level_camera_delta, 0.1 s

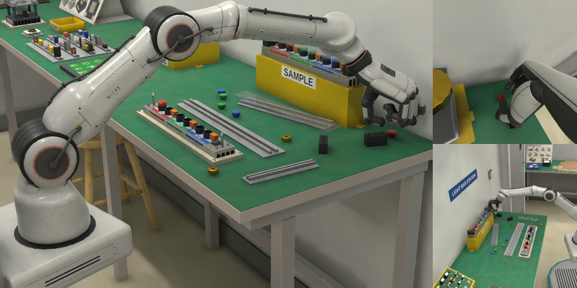R 418 661 1615, 7 99 12, 97 -4 -24, 17, tips 24 39 154, 25 94 157, 9 62 105, -14 57 94, -30 55 85. Base. Camera 688, -1 39 92, 100 3 0

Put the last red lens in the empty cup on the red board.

R501503500500500500499t500500500i500499499m500500499r500500500l500500500 B500500500
